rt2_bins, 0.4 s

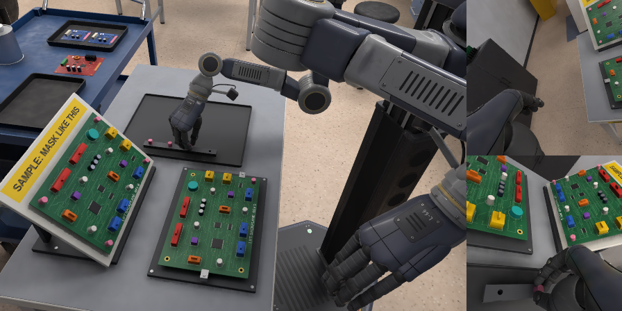R 436 -219 34, 0 0 -100, 84 54 0, 5, tips 15 37 125, 24 57 125, 7 56 126, -10 40 63, -22 39 57. L 328 382 308, 0 0 -100, -100 0 0, 96, tips 15 12 123, 21 -106 124, 4 -106 125, -13 -107 122, -28 -104 102. Base. Camera 596 540 751, -26 -66 -70, -94 33 4

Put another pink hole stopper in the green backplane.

0 128 130 141 128 128 128 254 128 128 128 128 128 128 127 127 128 128 129 128 128 128 128 128 128 128 128 128 128 0 128 128 128 128 128 128 128 128 128 128 128 128 128 128 128 128 128 128
